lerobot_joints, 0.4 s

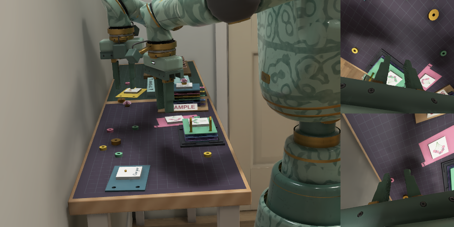R joints 69 16 -62 84 108 -131 30, 519 -80 112, 0 1 -100, -97 26 0, 29. L joints 90 29 -98 106 110 -97 -53, 439 99 95, -1 0 -100, 34 -94 -1, 29. Torso joints 320. Base. Camera 589 1147 406, -15 -94 -30, -98 17 -5
{"right_j1.pos": 69.3, "right_j2.pos": 16.4, "right_j3.pos": -62.2, "right_j4.pos": 84.2, "right_j5.pos": 107.8, "right_j6.pos": -130.8, "right_j7.pos": 29.7, "right_grip.pos": 26, "left_j1.pos": 90.0, "left_j2.pos": 29.2, "left_j3.pos": -98.2, "left_j4.pos": 105.6, "left_j5.pos": 110.0, "left_j6.pos": -96.8, "left_j7.pos": -53.3, "left_grip.pos": 26, "t1.pos": 319.9, "forward.pos": 0.0, "left.pos": 0.0, "turn_left.pos": 0.0}

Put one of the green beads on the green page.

{"right_j1.pos": 66.8, "right_j2.pos": 9.6, "right_j3.pos": -64.6, "right_j4.pos": 80.2, "right_j5.pos": 101.0, "right_j6.pos": -126.4, "right_j7.pos": 29.8, "right_grip.pos": 26, "left_j1.pos": 89.2, "left_j2.pos": 26.2, "left_j3.pos": -97.2, "left_j4.pos": 80.2, "left_j5.pos": 112.7, "left_j6.pos": -93.8, "left_j7.pos": -44.8, "left_grip.pos": 26, "t1.pos": 319.8, "forward.pos": 0.0, "left.pos": 0.0, "turn_left.pos": 0.0}
